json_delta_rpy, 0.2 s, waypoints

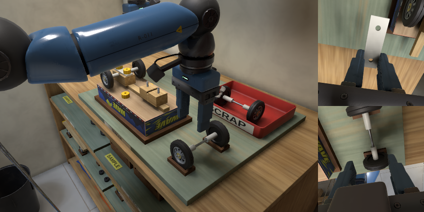R 506 -279 939, 2 2 -100, -1 -100 -2, 58. L 644 177 997, 0 0 -100, -100 -4 0, 25. Base. Camera 190 -615 1248, 48 71 -52, 82 -57 -3

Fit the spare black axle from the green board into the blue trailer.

{"right": {"position": {"x": -9.3, "y": -4.3, "z": -15.0}, "rotation": {"roll": -0.9, "pitch": 0.9, "yaw": 2.7}}, "left": {"position": {"x": 0.2, "y": 0.0, "z": -0.1}, "grip": 0.00}, "base": {"forward": -0.1, "left": 0.1, "turn_left": 0.0}}
